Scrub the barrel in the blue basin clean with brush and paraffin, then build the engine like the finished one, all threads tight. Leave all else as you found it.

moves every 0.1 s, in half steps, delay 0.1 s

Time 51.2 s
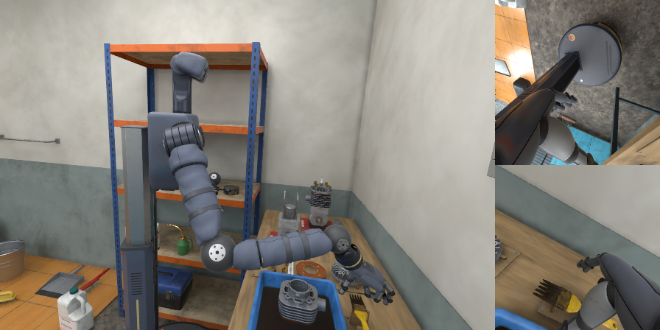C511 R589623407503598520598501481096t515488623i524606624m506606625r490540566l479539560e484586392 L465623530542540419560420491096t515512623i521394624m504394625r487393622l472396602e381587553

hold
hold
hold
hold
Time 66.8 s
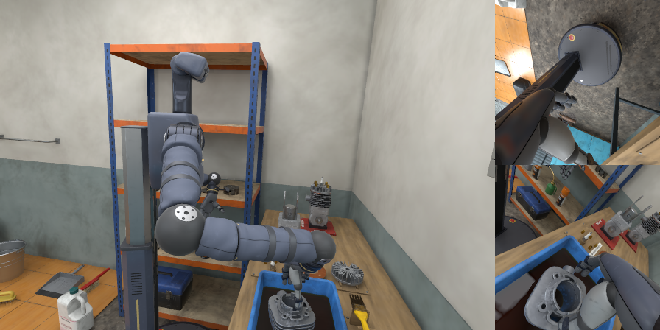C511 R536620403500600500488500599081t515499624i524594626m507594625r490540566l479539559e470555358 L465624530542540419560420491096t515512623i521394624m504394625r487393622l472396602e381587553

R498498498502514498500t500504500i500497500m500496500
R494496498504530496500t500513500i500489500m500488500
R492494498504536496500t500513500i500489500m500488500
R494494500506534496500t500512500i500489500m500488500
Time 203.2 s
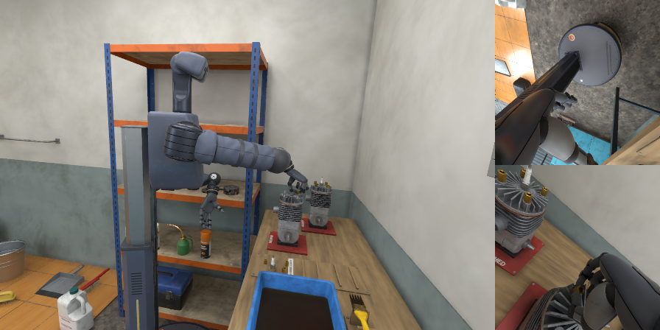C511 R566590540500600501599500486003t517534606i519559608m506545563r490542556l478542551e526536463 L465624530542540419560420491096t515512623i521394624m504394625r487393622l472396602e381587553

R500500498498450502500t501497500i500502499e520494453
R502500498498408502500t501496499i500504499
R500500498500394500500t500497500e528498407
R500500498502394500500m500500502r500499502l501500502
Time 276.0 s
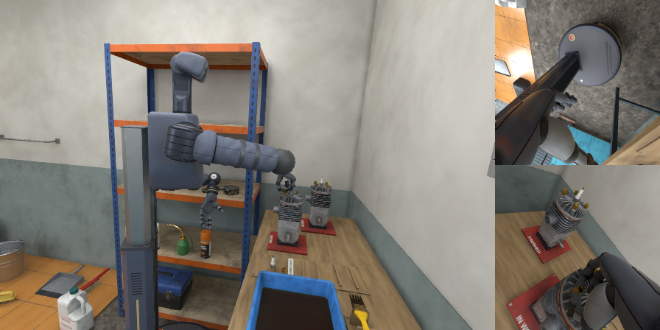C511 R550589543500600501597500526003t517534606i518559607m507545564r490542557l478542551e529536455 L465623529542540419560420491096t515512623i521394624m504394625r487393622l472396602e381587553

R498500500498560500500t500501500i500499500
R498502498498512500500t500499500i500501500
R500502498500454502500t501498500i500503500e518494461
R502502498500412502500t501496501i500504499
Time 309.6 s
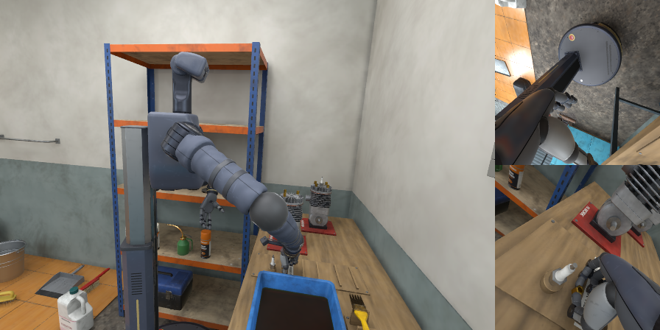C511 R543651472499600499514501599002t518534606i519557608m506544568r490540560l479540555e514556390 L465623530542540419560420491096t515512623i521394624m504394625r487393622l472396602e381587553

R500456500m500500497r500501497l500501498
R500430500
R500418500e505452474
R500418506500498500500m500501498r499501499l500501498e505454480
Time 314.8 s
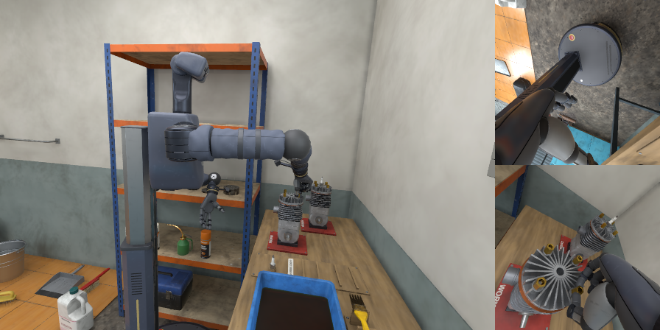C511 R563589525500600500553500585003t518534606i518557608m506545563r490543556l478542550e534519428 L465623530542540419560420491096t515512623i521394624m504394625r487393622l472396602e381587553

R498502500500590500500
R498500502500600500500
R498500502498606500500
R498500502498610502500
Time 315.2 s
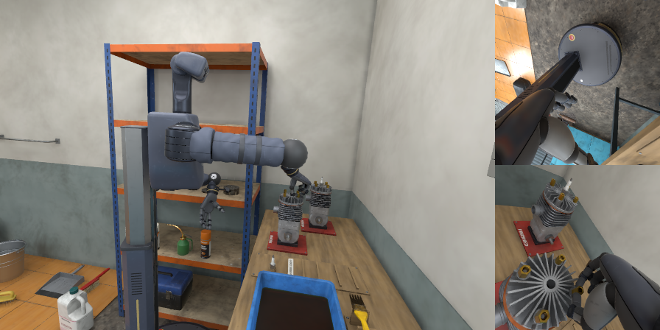C511 R563589525500600501595499531002t517534607i518557609m506545563r490543556l478542550e534526435 L465623529542540419560420491096t515512623i521394624m504394625r487393622l472396602e381587553

R498500502500602502500t501505498i501494497
R496500502498564500500t500502499i500498499e487508563
R498502502498518500500t500499500i500501500
R500502502498460502500t501498500i500502500
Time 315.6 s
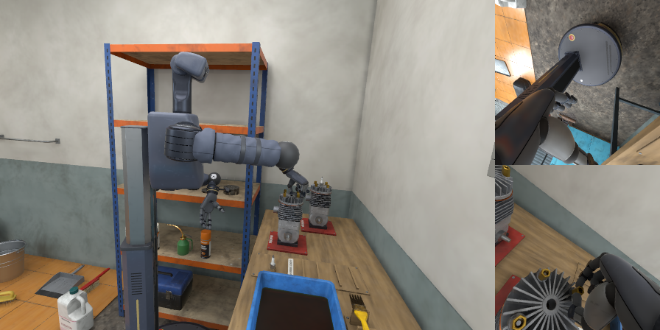C511 R563589525501600501596499474003t517533607i518558609m506545563r490543556l478542550e532529451 L465623530542540419560420491096t515512623i521394624m504394625r487393622l472396602e381587553

R500502500498414502500t501496500i500503499e515486427
R500500496500396500500t500495500i499504499
R500498496500394500500t500498500i499505500m500499505r500500503l500499504
R500498500500402500500m500498507r500499504l500499503e503490434
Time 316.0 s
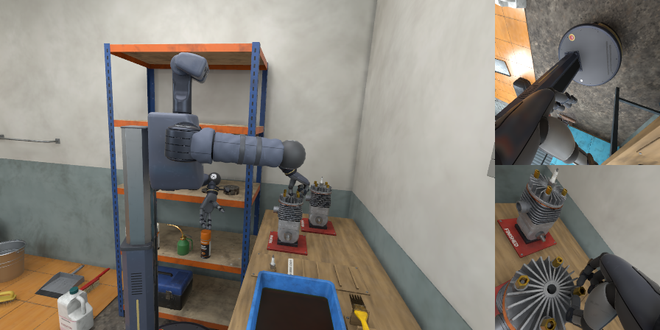C511 R563589525500600500594500535010t517529607i518562608m506545563r490543556l478542551e534527439 L465623529542540419560420491096t515512623i521394624m504394625r487393622l472396602e381587553

R500500502500410502500i500502500m500499507r500498507l501498505e500482452
R502500502500418502500m500500506r500499504l500499502 Le500496500
R502498500502426500500m500501504r500500504l500500502
R502498500502432500500r500500502l500500502
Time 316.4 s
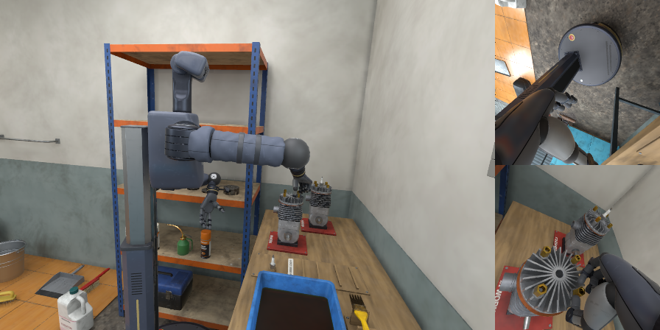C511 R563589526500600499553501585010t517529607i518565608m506543572r490541562l478540556e534525428 L465624530542540419560420492096t515512623i521394624m504394625r487393622l472396602e381586553

R504496500502432500500t500505500i500494500m500500502r500499503l501499504
R500502500500430500500
R500500502500428500500t500503500
R498500504500434500500t500500499i500500499m500500499e492552540
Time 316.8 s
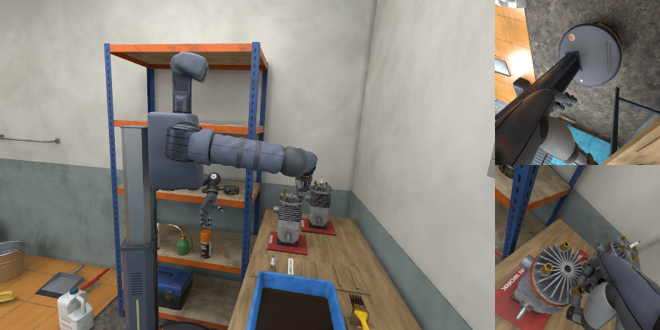C511 R563589525500600500504500600004t518532607i518560608m506543574r490540566l479539559e534531428 L465623529542540419560420491096t515512623i521394624m504394625r487393622l472396602e381587553

R498500502500462500500t500502497i500498497m500500497r500501498l500501498
R498502500500498500500t501506496i501496496m500500497r500500497l501500497
R500500500500536500500i501496498m500500497r500500497l501500497e499500472
R500498500500564500500t501507498i501496499m500500497r500500497l501501497
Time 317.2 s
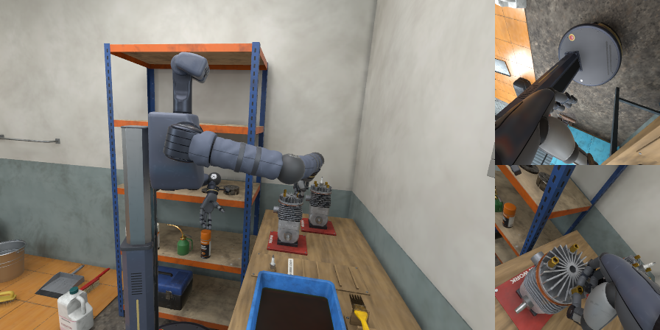C511 R563589526500600500487500599003t518533605i519558606m507543572r490540563l479539557e533538433 L465624530542540419560420491096t515512623i521394624m504394625r487393622l472396602e381587553

R498498500500576500500t500506498m500500497r500500497l501500498
R498500500500576500500t500506498i500495498m500500497r500500497l500500498e503482480
R498500502500576500500t501507497i501494497m500500497r500500497l500500498
R496500502498580500500i501494498m500500497l500500498
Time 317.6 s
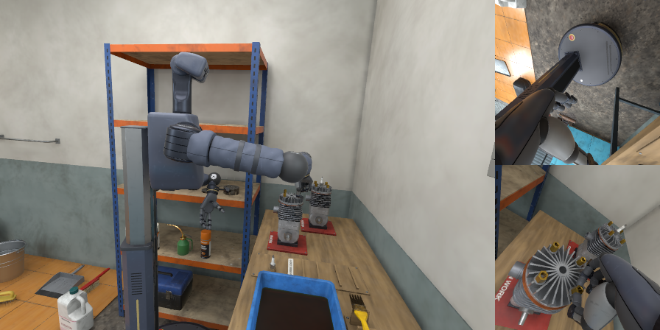C511 R564589525499600500541500591002t517534606i518558607m507543568r490540560l479539554e533534426 L465624529542540419560420491096t515512623i521394624m504394625r487393622l472396602e381587553

R496500502498584500500m500500497r500501497l500501498
R496502502498590498500
R496502502498598498500t501506498i501495498m500501498l500501499
R496500504500606500500t501505498r499501499l500501499
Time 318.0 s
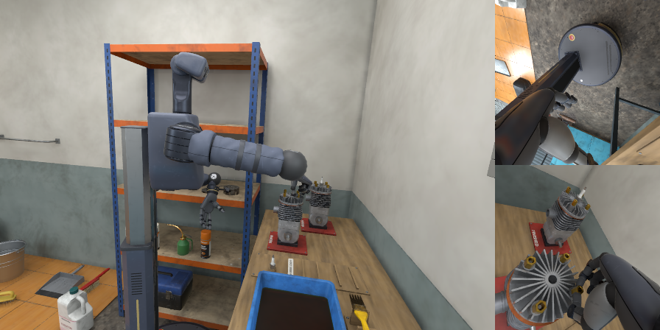C511 R563589525500600500588500547002t517534606i519558607m507543564r490541557l479541552e533534431 L465623529542540419560420491096t515512623i521394624m504394625r487393622l472396602e381587553

R498500504500610500500t501504498i501496498m500501499e488510597
R498500504498600498500t501503499i500497499
R498500502496560498500t500501500i500499500r501500500
R498500502496510500500t500499500i500501500m500499501l500499501
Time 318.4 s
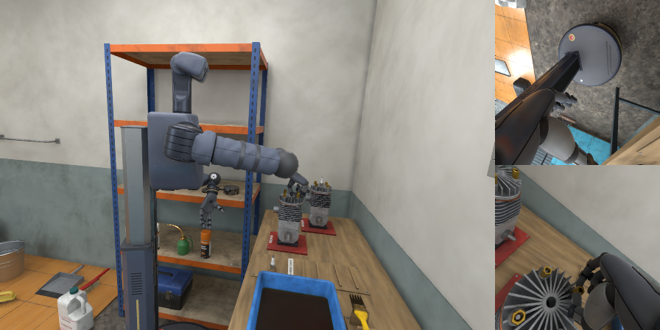C511 R563589525501600501597500475003t517534606i519559608m507545563r490542556l478541551e531537448 L465623530542540419560420491096t515512623i521394624m504394625r487393622l472396602e381587553

R500502500498454502500t500497500i500502499
R502502498500410500500t501496500i500503499e517488421
R502500496500394500500t500497500i499503500
R500498496500392500500i499503500m500500504r499500503l500500503
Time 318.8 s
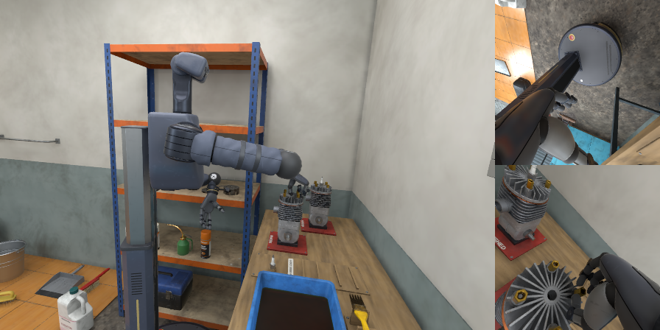C511 R563589526500600500600500507006t517531606i519561607m507544564r491542557l478540552e532536442 L465624530542540419560420492096t515512623i521394624m504394625r487393622l472396602e381587553

R500498500500400500500i499502500m500500506r499499504e503488432
R500500502500408500500m500500506r500499507e502478452
R502498502502416500500m500500506r500499505l501498503
R502498500502422500500r500500504l501498503
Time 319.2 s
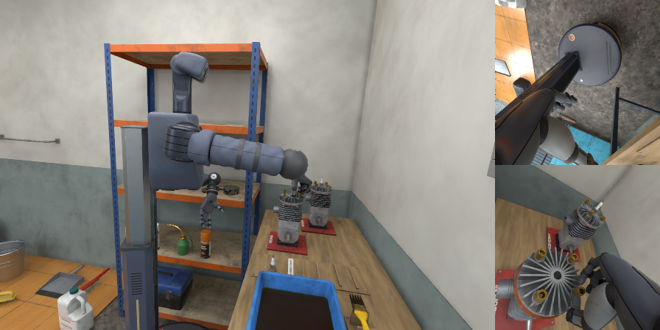C511 R563589525500600499568501573009t517530606i518564607m507543570r490541561l478540555e533533428 L465623530542540419560420491096t515512623i521394624m504394625r487393622l472396602e381587553

R502498500502426500500t500501500m500500503r500500503l501499504
R502500500502426500500t500505500i500496500
R500500502500426500500
R500500502500426500500t500501500i500498500
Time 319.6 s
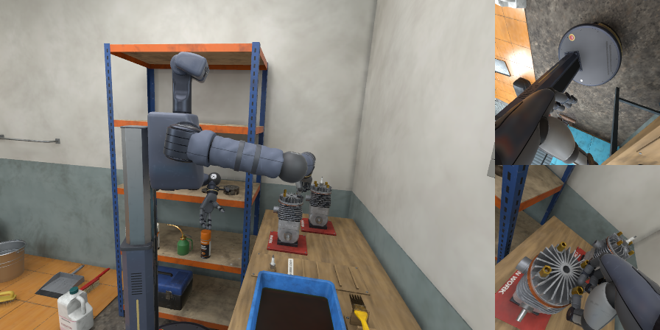C511 R563589526500600500518500598007t517531606i518563607m507543574r490540566l479539559e533535427 L465623529542540419560420491096t515512623i521394624m504394625r487393622l472396602e381587553

R498500504502446500500t500500499i500500499m500500499r500500499
Rt501503497i501498498m500500497r500500497l500501498
R500500498498516500500t501506497i501496498l501500497e501488486
R500500498498552500500m500500497r500500497l501500497
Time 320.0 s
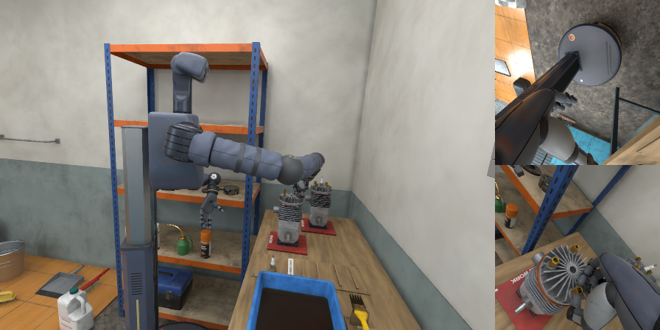C511 R563589526500600501480499598005t517532606i518560606m507543573r490540565l479539559e532538434 L465624530542540419560420492096t515512623i521394624m504394625r487393622l472396602e381587553

R498500500500570498500t500507498i500496499m500500497r500500497l501500497
R498498500500574500500m500500497r500500497
R498498502500574500500t501507498i501495499m500500497r500500497l500500498e501480484
R498500502500574500500i501494498m500500497r500500497l500500498
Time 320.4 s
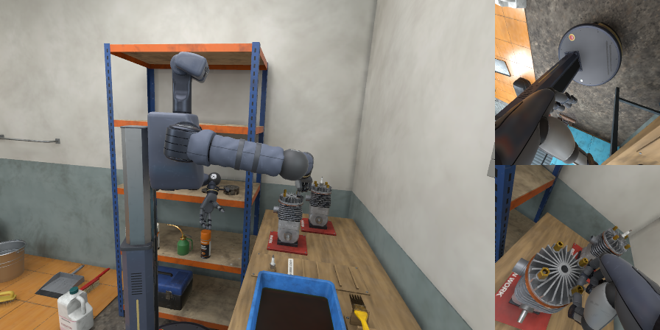C511 R564589525500600500533500594002t517534606i518559607m507543568r491540561l479539555e533533427 L465623529542540419560420491096t515512623i521394624m504394625r487393622l472396602e381587553

R498500502500576500500t502507497m500500497l500500498
R496500502498582500500m500500497r500501498l500501498
R496500502498590498500
R496502504498600498500t501506497i501495498m500501498r499501498l500501499e499502570
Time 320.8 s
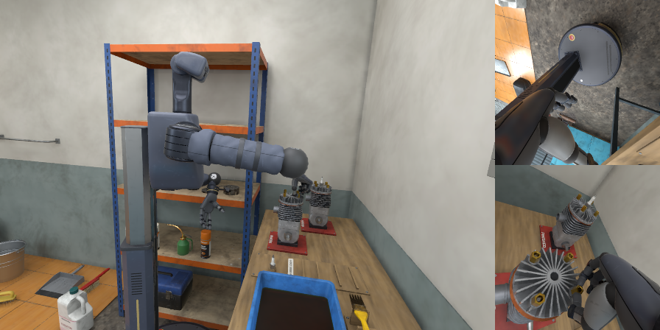C511 R563589525499600500580500559002t517534606i518559607m507543565r491541558l479540552e534532429 L465623529542540419560420491096t515512623i521394624m504394625r487393622l472396602e381587553

R498500504500606500500i501496498r499501499l500501499
R498500504498608500500t501505498m500501499
R498500504498594500500t501503499i500497499e484508589
R498500504498552498500t500501500i500499500
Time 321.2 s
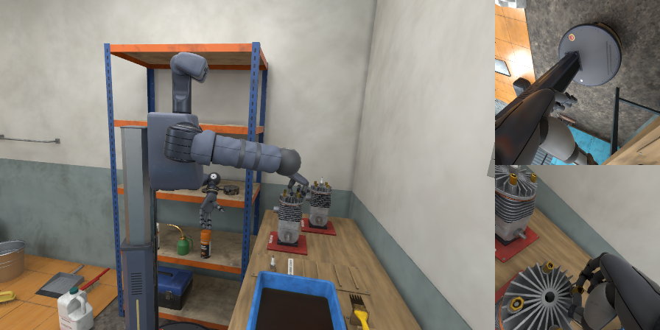C511 R563589525499600501599501486003t517534606i519559607m507544563r490541557l478541551e532534445 L465623529542540419560420491096t515512623i521394624m504394625r487393622l472396602e381587553

R500500502498500498500t500498500i500501500m500499501l500499501
R502500498498444500500t500497500i500502499
R502500496498406500500t500495501i499504499
R502500496500392500500t500497500m500500502r500499501l501500501e512486409
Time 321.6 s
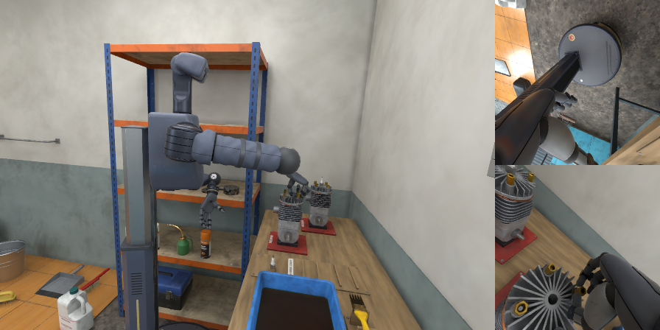C511 R563589526500600500600500501005t517532606i518561607m507544564r490542557l478540552e532534447 L465624530542540419560420492096t515512623i521394624m504394625r487393622l472396602e381587553

R500500498500394500500m500500505r500499504l501499502
R500498500500404500500t501500500i500501501m500500506l501499505e503484440
R500500502500412500500m500500506r500500506e502480460
R502498502502420500500m499500505l500499503
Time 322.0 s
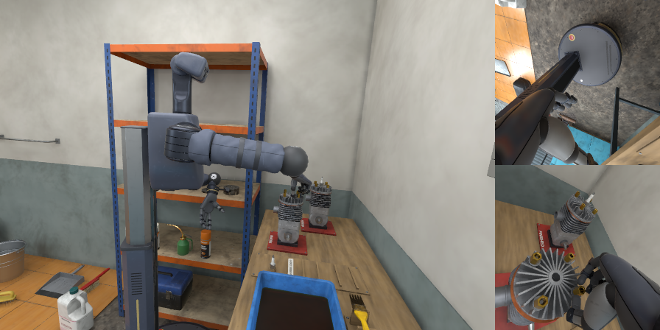C511 R563589525500600499572501569009t517530606i518564608m507543569r490540561l479539556e534531430 L465624529542540419560420491096t515512623i521394624m504394625r487393622l472396602e381587553

R502498500502426502500r500500504l500500502
R502498500502430500500t500501500i500499500m500500502l500500502
R502500500502430500500t500501499i500499499
R500500502500426500500t500504498i500496498m500501500r500500499
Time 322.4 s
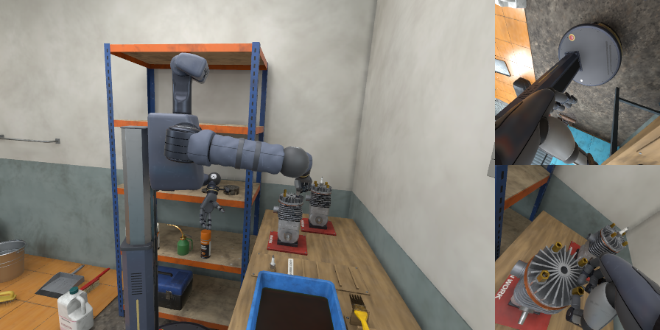C511 R563589525500600500525500597008t518530607i518564608m506543573r490540565l478539559e534531427 L465623529542540419560420491096t515512623i521394624m504394625r487393622l472396602e381588553

R500500502500424500500t500504500i500496500m500500501r500500501
R498500502502446500500t500501500i500499500r500500501e494532536
R496500500502476500500t500503499i500498499m500500498r500500499l501501499
Rt501506497i501496497m500500497r500500497l501501497
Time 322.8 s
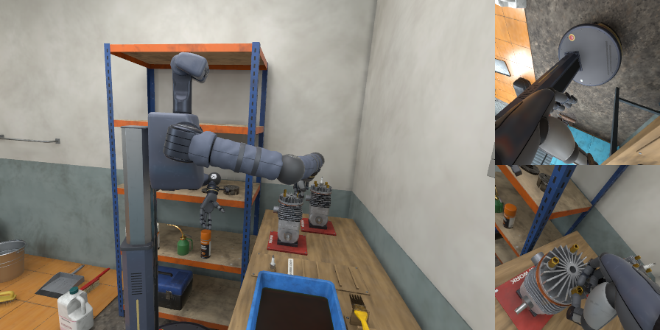C511 R563589526500600501482499598005t518532607i518561607m506543574r490540566l478539559e533538433 L465623530542540419560420491096t515512623i521394624m504394625r487393622l472396602e381587553

Rm500500497
Rt501506498i501496499m500500497r500500497l501500498
R498500502i501495499m500500497r500500497l500500498
Rm500500497l500500498
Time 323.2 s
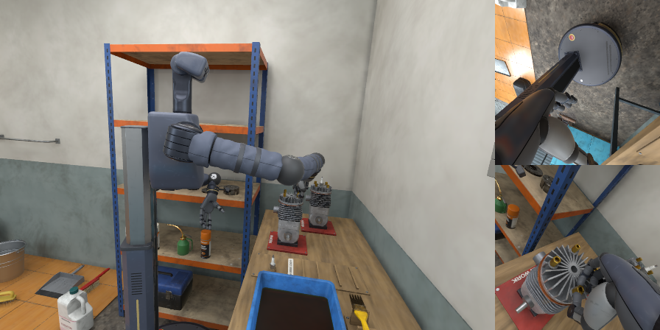C511 R563589525500600501479499598002t518534606i519559606m506543570r490540562l479540556e532539434 L465624529542540419560420491096t515512623i521394624m504394625r487393622l472396602e381587553

R498500500498524500500t500506497m500500497r500500497l500500498
R500502500498556500500t501506497m500500497l500501498
R500502500500572498500m500500497r500501497l500501498
R498500498500576498500m500500497l500501498
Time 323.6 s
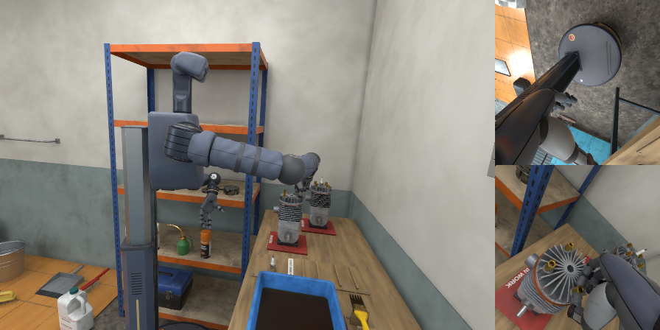C511 R563589525500600500499500600002t517534606i519558607m506543566r490540559l479540554e533537430 L465624530542540419560420491096t515512623i521394624m504394625r487393622l472396602e381587553

R498500500500576500500e501486484
R498502500500576502500t500505498m500501499r500501498l500501499
R498502500500582500500t500506498i500495498m500502499
R498500500498588500500t501506498
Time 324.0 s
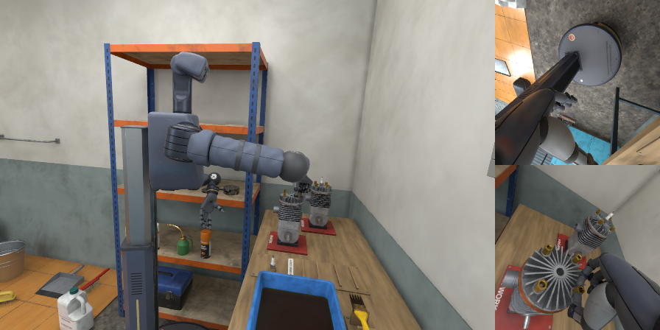C511 R563589525499600501560500580002t517535605i519559607m506544563r490542557l478541551e533534426 L465624529542540419560420491096t515512623i521394624m504394625r487393622l472396602e381587553

R498500500498596500500r499501499
R498502500498604500500t501505498e497506572
R498502500498608498500t501504498
R498500500498608498500t501504499i501495498
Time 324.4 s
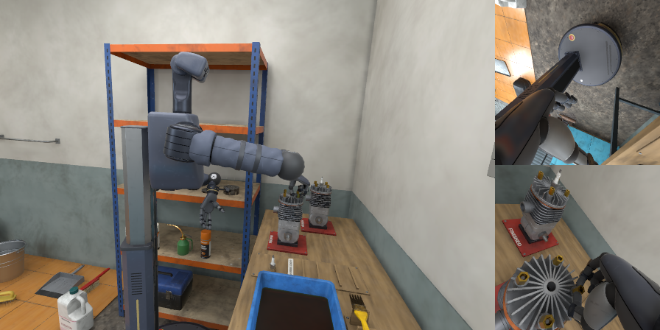C511 R563589525499600501598500518002t517535606i518559607m506545563r490543556l478542551e533535436 L465623529542540419560420491096t515512623i521394624m504394625r487393622l472396602e381587553

R498500500498580500500t500502499i500498499e485508577
R498502500498538500500t499500500i500500499
R500502500498482500500t500498500i500502500
R500502498498428502500t501497501i500503500
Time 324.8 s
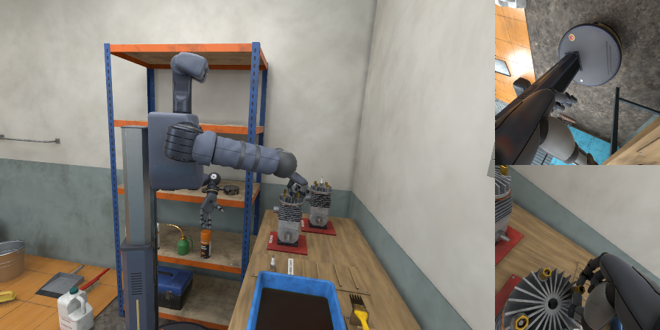C511 R563589525501600501597500474003t517534606i518560607m506545563r489543556l478542551e530537451 L465624530542540419560420492096t515512623i521394624m504394625r487393622l472396602e381587553

R502500498500400500500t501496500i500503500e516484411
R502500496500392500500t500497500m500500501r500500501
R500498498500396500500m500499505r500499502l500500503
R500498502500406500500i500501500m500499506r500498506l501498505e502486444
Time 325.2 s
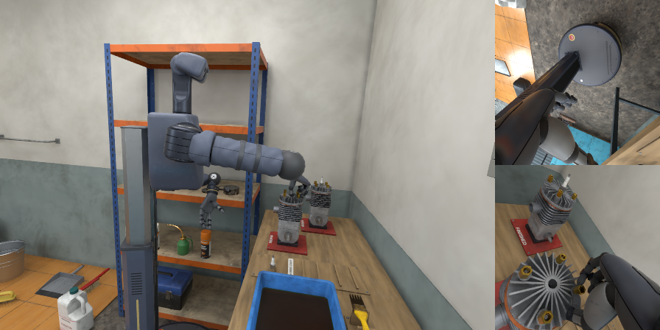C511 R563590525500600500589500546009t518531606i518563607m506545563r490542556l478542551e533535435 L465623529542540419560420491096t515512623i521394624m504394625r487393622l472396602e381587553

R500500502500412500500t500499500m500500506r500499504l500499503e502476464
R502498500502418500500m500500506l501498504
R504496500502426500500m500499505r500500502
R502498500502428502500t500505500i500495500m500499504r500499505l501499504
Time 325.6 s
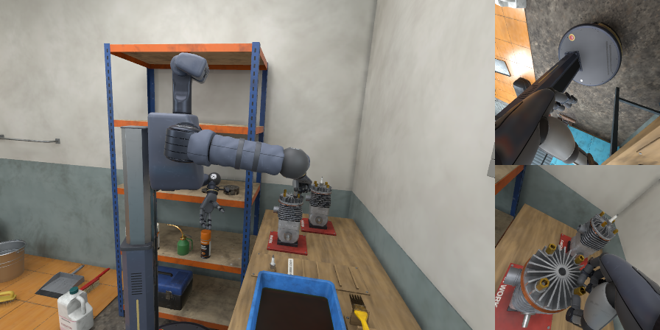C511 R563589525500600499550500587010t517530606i518564608m506544571r490541561l478540556e534532426 L465624530542540419560420492096t515512623i521394624m504394625r487393622l472396602e381588553

R500500502502426502500
R500500502500424500500
R500500502500434498500t500498500i500500499
R500500502502462500500t500500499i500498499m500500499r500500499l500500499
